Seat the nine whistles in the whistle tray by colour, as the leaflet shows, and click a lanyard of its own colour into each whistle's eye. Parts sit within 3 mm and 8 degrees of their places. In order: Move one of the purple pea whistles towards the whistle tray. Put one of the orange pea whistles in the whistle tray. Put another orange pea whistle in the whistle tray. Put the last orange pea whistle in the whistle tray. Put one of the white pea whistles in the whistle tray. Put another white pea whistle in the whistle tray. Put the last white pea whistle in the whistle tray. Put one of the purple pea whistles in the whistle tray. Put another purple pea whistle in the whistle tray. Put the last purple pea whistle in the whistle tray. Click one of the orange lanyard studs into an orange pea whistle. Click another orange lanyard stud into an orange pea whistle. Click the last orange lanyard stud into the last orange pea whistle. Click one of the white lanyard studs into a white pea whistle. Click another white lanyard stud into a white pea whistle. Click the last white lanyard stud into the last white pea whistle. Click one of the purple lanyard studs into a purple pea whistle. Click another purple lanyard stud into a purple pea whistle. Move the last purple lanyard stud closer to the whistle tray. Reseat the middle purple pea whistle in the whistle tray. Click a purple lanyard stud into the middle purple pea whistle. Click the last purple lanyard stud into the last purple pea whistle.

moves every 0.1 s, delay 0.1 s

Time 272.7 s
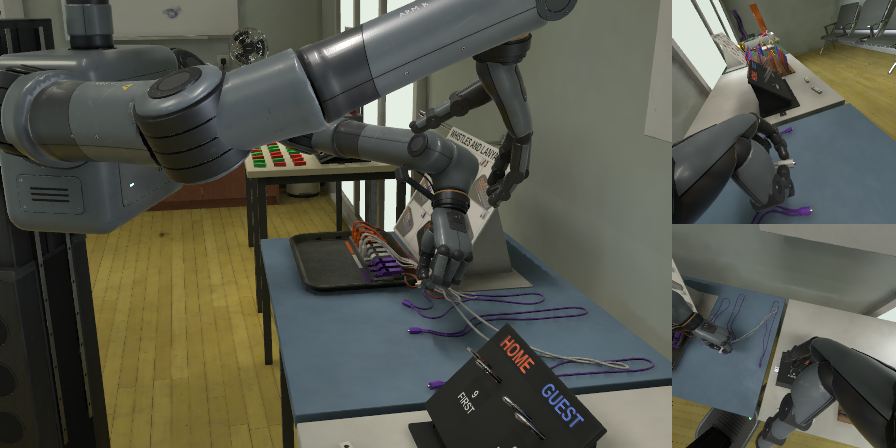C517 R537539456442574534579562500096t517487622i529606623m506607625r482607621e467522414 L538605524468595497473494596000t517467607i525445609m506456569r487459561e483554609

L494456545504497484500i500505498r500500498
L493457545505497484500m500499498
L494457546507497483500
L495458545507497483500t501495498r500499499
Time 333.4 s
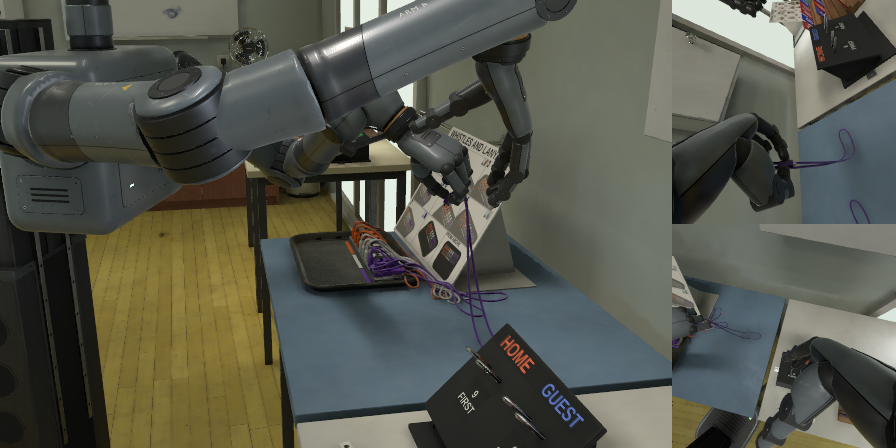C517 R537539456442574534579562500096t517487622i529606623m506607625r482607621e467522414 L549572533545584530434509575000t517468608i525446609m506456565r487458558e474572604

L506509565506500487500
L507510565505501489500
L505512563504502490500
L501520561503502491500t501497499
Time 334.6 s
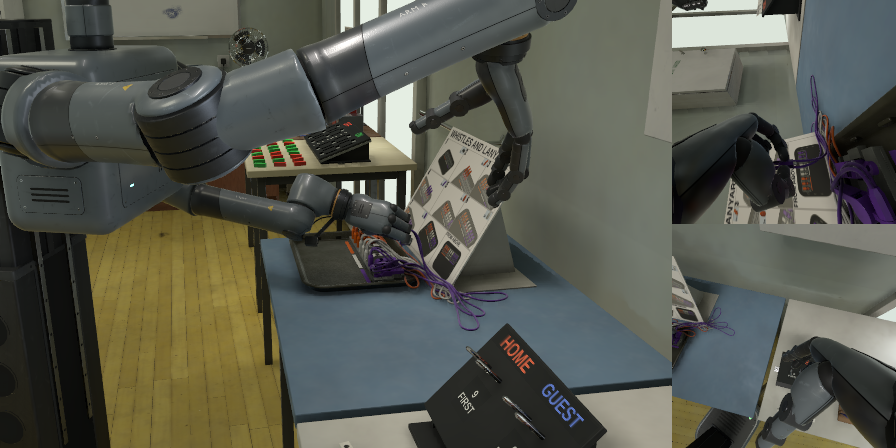C517 R537539456442574534579562500096t517487622i529606623m506607625r482607621e467522414 L536610591576553539443523579000t517468608i525447609m506455565r487458558e401582613

L472529504501499497500
L484518504t501496499
L493509502t501498499i500503498m500501501r500500501
L498504501m500501502r500500502
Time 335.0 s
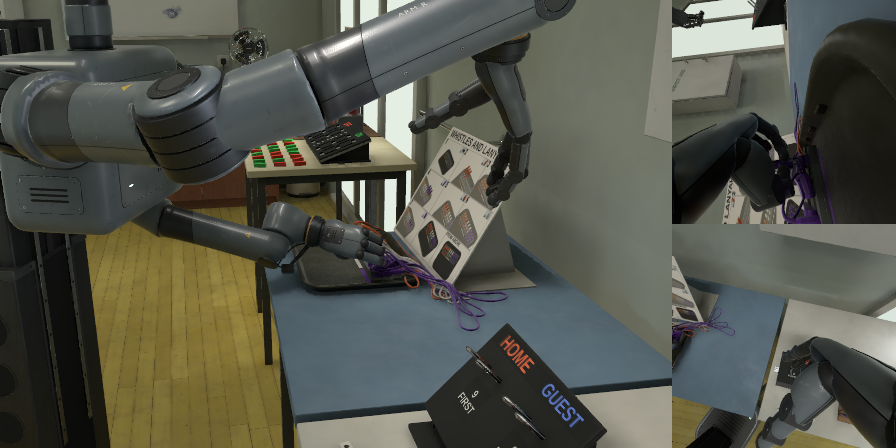C517 R536539456442574534579562500096t517487622i529606623m506607625r482607621e467522414 L522623593578548540444525579000t517468608i524447609m506455565r487458558e387586595

Lr500501502
Lt501497499m500500502r500501502
hold
L500500499
hold
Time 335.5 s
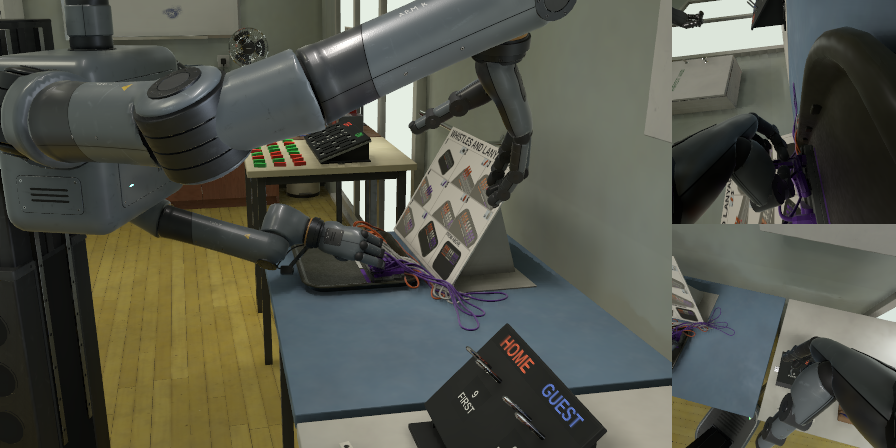C517 R536539456442574534579562500096t517487622i529606623m506607625r482607621e467522414 L522624593578548540444525579000t517468608i524447609m506456568r487459560e387586595

hold
hold
hold
L499500502
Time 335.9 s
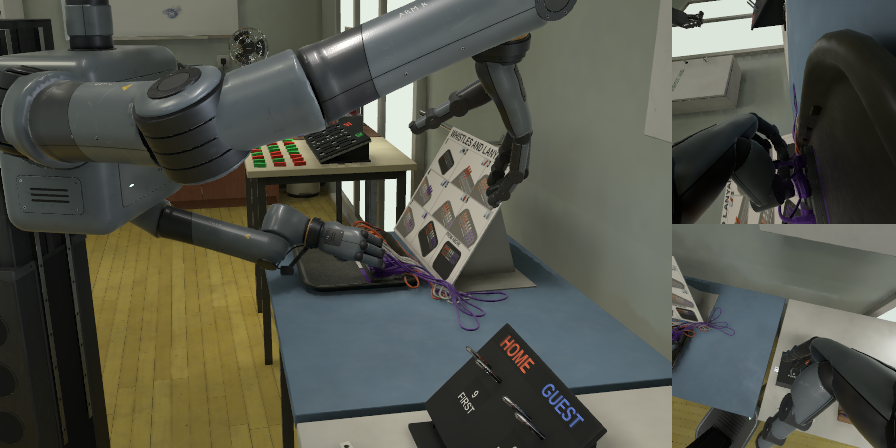C517 R536539456442574534579562500096t517487622i529606623m506607625r482607621e467522414 L522624592578548540444525579000t517468608i524447609m506456568r487459561e387586595

L498500503501500500500
L497500505501499501500
L496501507501499501500
L497503505
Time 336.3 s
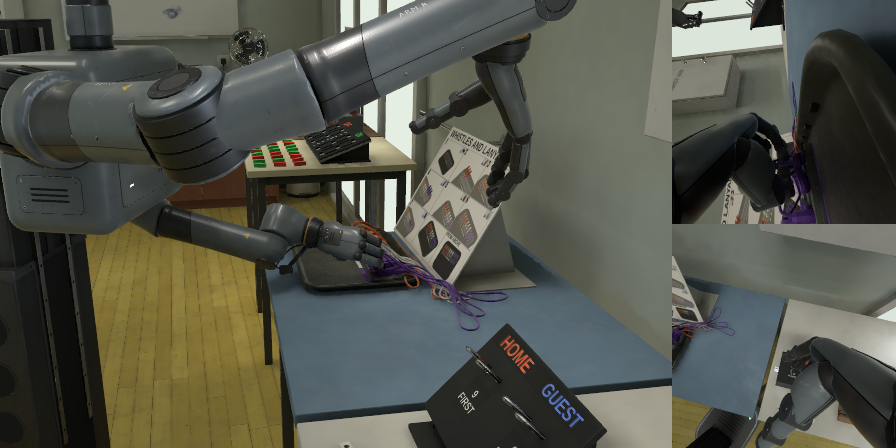C517 R536539456442574534579562500096t517487622i529606623m506607625r482607621e467522414 L521624594577548541443524579000t517468608i525447609m506456568r487459561e386586595

L499504503
L500504501
L500504500
L500504500
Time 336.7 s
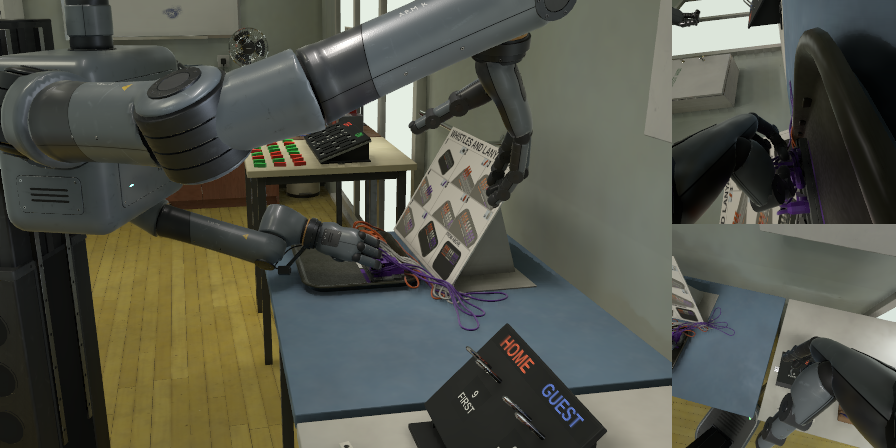C517 R536539456442574534579562500096t517487622i529606623m506607625r482607621e467522414 L521625595577548542443523579000t517468608i525447609m506456568r487459561e386585595

L500505500
L500505501
L500505501
L499502500
